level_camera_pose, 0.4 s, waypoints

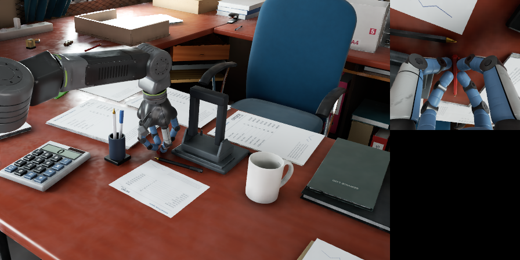R -65 544 962, 9 98 17, -50 -11 86, 17, tips 0 -18 144, 15 0 143, 0 15 143, -15 0 143. Camera 1325, 2 46 89, 100 -5 0
R484636491509598517450489586017t500500500i500500500m500500500r500500500

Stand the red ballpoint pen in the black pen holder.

R484637491509598517450489586029t500496502i508500503m500507504r493500504
